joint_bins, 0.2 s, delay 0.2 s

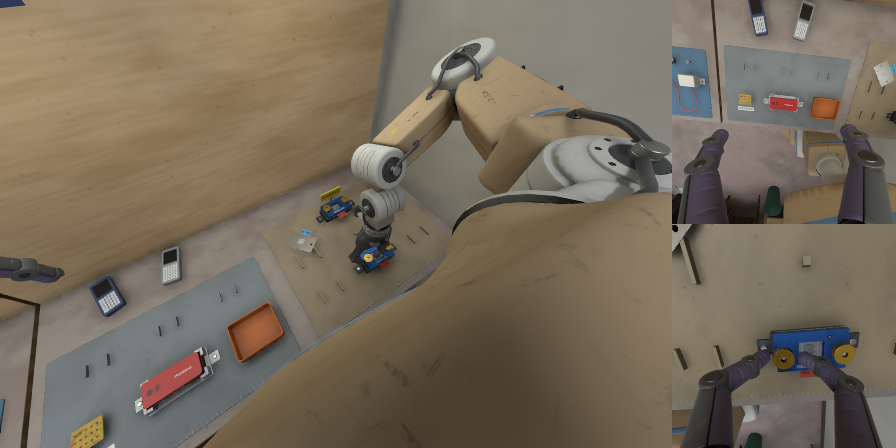R joints 89 49 -124 135 -64 -25 -85, 223 -306 46, 0 0 -100, -26 -97 0, 31, tips 0 -24 146, 0 24 146. L joints 138 22 -108 101 -84 42 -106, 358 198 373, 0 0 -100, 0 -100 0, 126, tips 0 75 146, 0 -74 147. Torso joints 569. Base. Head -42 54. Camera 71 -50 605, 43 -39 -82, -67 -75 0

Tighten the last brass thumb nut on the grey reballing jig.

130 127 122 127 134 127 35 43 128 129 128 128 128 128 127 128 128 129 129 127 129 255 128 128 128 128 128 128 129 128 128 128 128 128
